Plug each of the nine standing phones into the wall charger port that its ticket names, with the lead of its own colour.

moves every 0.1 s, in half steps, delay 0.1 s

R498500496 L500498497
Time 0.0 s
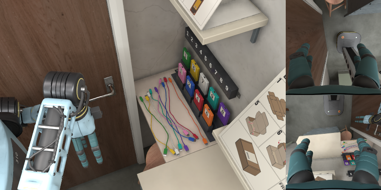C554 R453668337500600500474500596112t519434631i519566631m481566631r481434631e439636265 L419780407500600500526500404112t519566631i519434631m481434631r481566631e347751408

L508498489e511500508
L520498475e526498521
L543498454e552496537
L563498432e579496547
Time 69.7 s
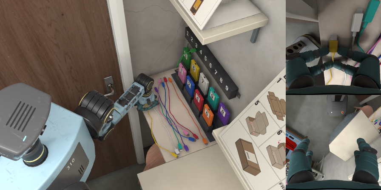C554 R467671278500600500549500587112t519434631i519566631m481566631r481434631e408639237 L485814460500600502593500536015t519515609i519484609m481493609r481506609e439758399

Lt500493495i500511493m500510492r500490492
Lt500488491i500517486m500517485r500484485
Lt500488491i500518485m500518484r500483484
Li500517486
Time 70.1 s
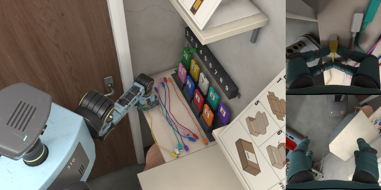C554 R468671278500600500549500587112t519434631i519566631m481566631r481434631e408639237 L485815460500600501593500536009t519513607i519487607m481494607r481505607e439758399

hold
L497504500
L497502500
L497498500
L497488500
L497476500
L498458499
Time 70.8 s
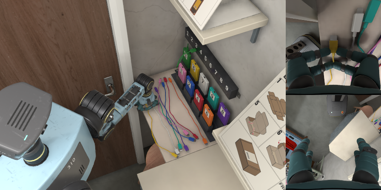C554 R468671278500600500549500587112t519434631i519566631m481566631r481434631e408639237 L485815461499600501593500536009t519513607i519487607m481494607r481505607e439758399

L498450499
L498458499
hold
hold
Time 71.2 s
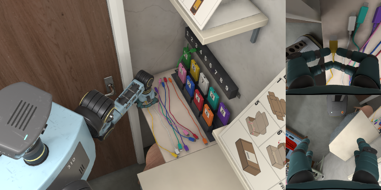C554 R468671278500600500549500587112t519434631i519566631m481566631r481434631e408639237 L485808461499600502593500536009t519513607i519487607m481494607r481505607e439758399

hold
hold
hold
hold
L500478497500508500500e489496509
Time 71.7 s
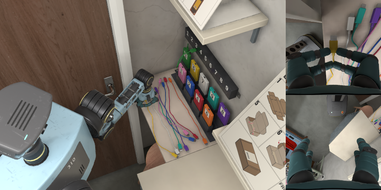C554 R468671278500600500549500587112t519434631i519566631m481566631r481434631e408639237 L485807461499600502593500536009t519513607i519487607m481494607r481505607e439758399

L502456497501520498500
L515424496503536495500
L532400493508550489500
L553382491513564482500
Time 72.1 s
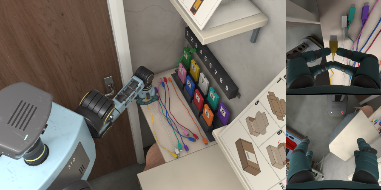C554 R468671278500600500549501587112t519434631i519566631m481566631r481434631e408639237 L487797460502600504598497520009t519513607i519487607m481494607r481505607e437757402

L571374490518576478500
L583370488524584477500e501478547
L588368487529590477500e503474554
L589368485535596478500e504472557
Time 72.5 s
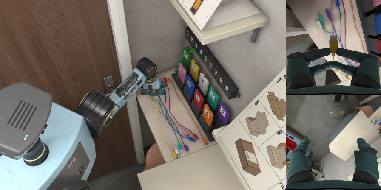C554 R468671278500600500549501587112t519434631i519566631m481566631r481434631e408639237 L498779459515598511598487482009t519513607i519487607m481494607r481505607e436755406

L586370483541600478500e504470557
L578370480545602478500e499468553
L566372476548600478500e495468548
L550376475548590478500
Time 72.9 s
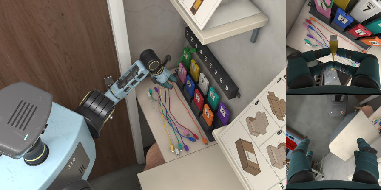C554 R468671278500600499549501587112t519434631i519566631m481566631r481434631e408639237 L513758457534592519572487431009t519513607i519487607m481494607r481505607e437750415

L533382474546576477500
L517392480535552476500
L506404485522530476500
L500422490e508490516
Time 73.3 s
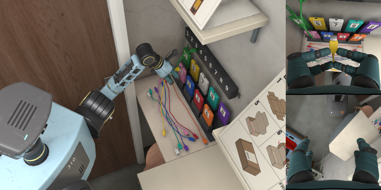C554 R468671278500600500549501587112t519434631i519566631m481566631r481434631e408639237 L519738453555581522537500407009t519513607i519487607m481494607r481505607e436746421

L498442496e505484523
L497464498e499482522
L497482500500500497500e496488512
hold
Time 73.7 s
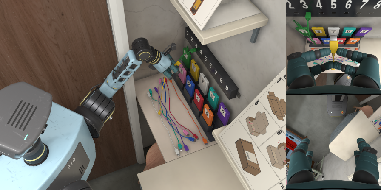C554 R468671278500600500549501587112t519434631i519566631m481566631r481434631e408639237 L519731452558578522535501406009t519513607i519487607m481494607r481505607e437744424

hold
hold
hold
hold
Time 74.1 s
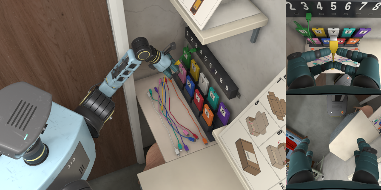C554 R468671278500600500549500587112t519434631i519566631m481566631r481434631e408639237 L519730452559578522535500406009t519513607i519487607m481494607r481505607e437743424

L508512503500500503500
L523524509498500506500
L546528518494500518500e534468542
L564524524487500532500e554428576
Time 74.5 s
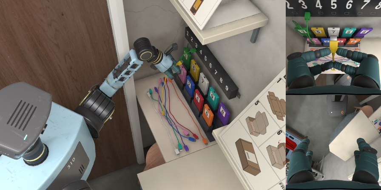C554 R468671278500600500549500587112t519434631i519566631m481566631r481434631e408639237 L521733453557579522535500406009t519513607i519487607m481494607r481505607e437743425

L573526528480500552500e575386601
L572528527475500566500e601372592
L561528521477500567500e613382566
L546520515480500559500
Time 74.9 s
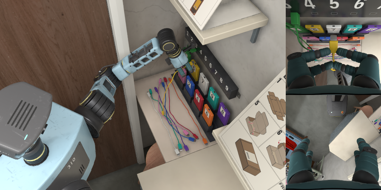C554 R468671279500600500549500587112t519434631i519566631m481566631r481434631e408639237 L532738458532594511534500406009t519513607i519487607m481494608r481505607e448729438

L527510507486498540500
hold
hold
hold
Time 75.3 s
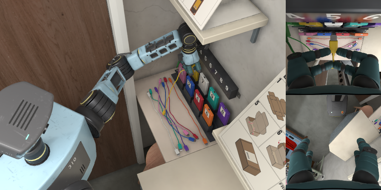C554 R468671278500600500549500587112t519434631i519566631m481566631r481434631e407639237 L537740459511599504535500406009t519513607i519487607m481494608r481505607e462717443

hold
hold
hold
hold
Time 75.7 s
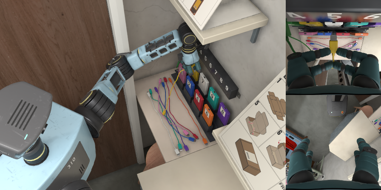C554 R468671278500600500549500587112t519434631i519566631m481566631r481434631e407639237 L537740459511599504535500406009t519513607i519487607m481494608r481505607e462716443

hold
hold
hold
hold
L496498499
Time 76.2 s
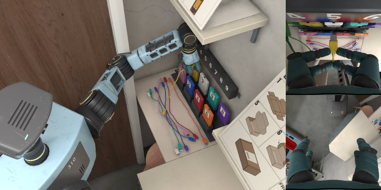C554 R468671278500600500549500587112t519434631i519566631m481566631r481434631e407639237 L537740459511599504535500406009t519513607i519487607m481494608r481505607e462716443

hold
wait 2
L509500504
L521500508500502500500
L526500509
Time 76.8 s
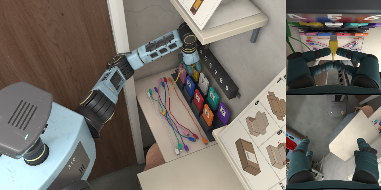C554 R468671278500600500549500587112t519434631i519566631m481566631r481434631e407639237 L538740460511599504535500406009t519513607i519487607m481494608r481505607e463716443

L521500508
L514500505
L508498503
L506498502500500497500
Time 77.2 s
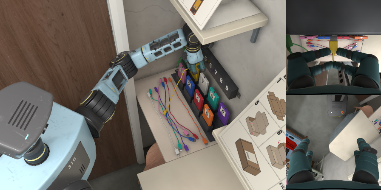C554 R468671278500600500549501587112t519434631i519566631m481566631r481434631e407639237 L541741461510599504534500406009t519513607i519487607m481494608r481505607e466714443

L506498502501500496500
L509498504502500494500
L511500505
L514500505502500494500
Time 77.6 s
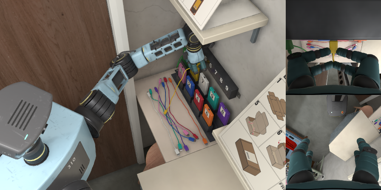C554 R468671278500600500549500587112t519434631i519566631m481566631r481434631e407639237 L543741461513599504534500406009t519513607i519487607m481494608r481505607e466714443

L517500507503500492500
L520502507503500492500
L523504509
L521504508502500497500
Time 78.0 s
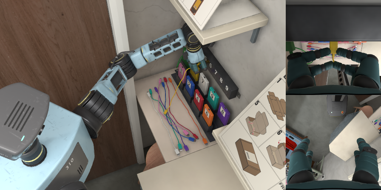C554 R466671278500600500549500587112t519434631i519566631m481566631r481434631e408639237 L544741462517598506534500406009t519513607i519487607m481494608r481505607e466714442

hold
hold
hold
hold
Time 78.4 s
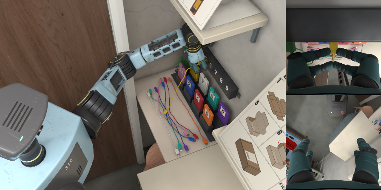C554 R466671278500600500549500587112t519434631i519566631m481566631r481434631e408639237 L544740462518598507534500406009t518513607i519487607m481494608r481505607e466714442

hold
L520506507
L523508509500500500500
hold
hold
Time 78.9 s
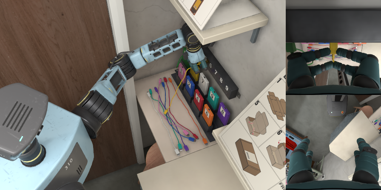C554 R466671278500600500549500587112t519434631i519566631m481566631r481434631e408639237 L545740462519598507534500406009t518513607i519487607m481494608r481505607e467714442

hold
L517504507
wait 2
L504500501495500507500
L494498498495500511500i500516487
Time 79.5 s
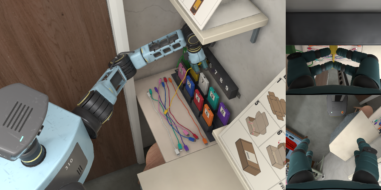C554 R466671278500600500549500587112t519434631i519566631m481566631r481434631e408639237 L545741462519598507534500406009t518513607i519487606m481494608r481505608e467714442

L492498497t500493495i500512492m500511490r500489490
L494498498497500508500t500500499i500502499m500498498r500503498
Lt500505502i500495502m500488501r500513501
Lt500506503i500494503m500486502r500514502
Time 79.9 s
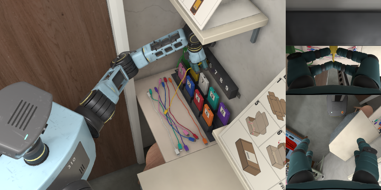C554 R468671278500600499549501587112t519434631i519566631m481566631r481434631e408639237 L545741462515599506534500406010t519514607i519487607m481494607r481506607e467714442

Li500494502m500489502
Lm500495501r500505501
Li500499500
Lt500500499
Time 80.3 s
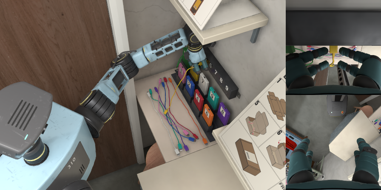C554 R468671278500600500549501587112t519434631i519566631m481566631r481434631e408639237 L545741462514599505534500406022t519519609i519481609m481481609r481519609e467714442

L497496498
L497494498
L494488498
L491484499t500502500i500498500m500498500r500502500
L480478493
